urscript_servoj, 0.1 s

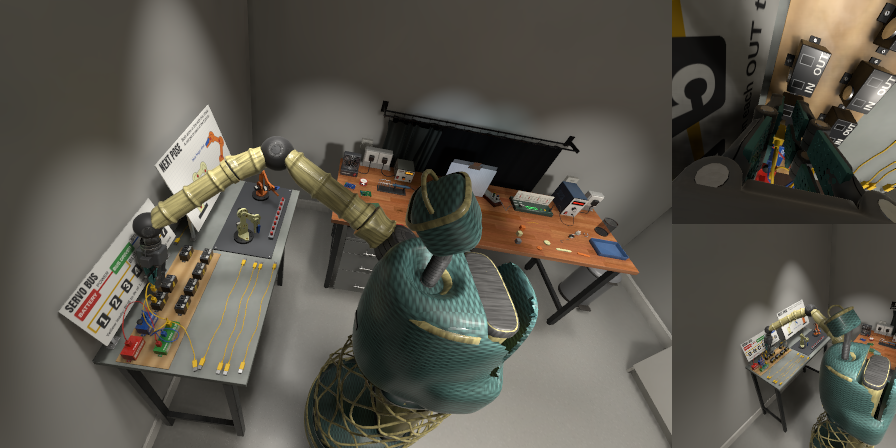R joints 116 26 41 77 -41 -55 -61, 903 -166 89, 1 25 -97, -100 9 1, 13. Torso joints 663. Base. Camera 402 508 1140, -10 -71 -70, -99 0 15
servoj([2.0185, 0.4555, 0.7090, 1.3420, -0.7116, -0.9611, -1.0570])
rq_move(226)
set_torso([0.663])
set_base([0.000, 0.000, 0.0000])

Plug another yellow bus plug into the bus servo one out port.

servoj([2.0171, 0.4564, 0.7065, 1.3477, -0.7132, -0.9547, -1.0550])
rq_move(255)
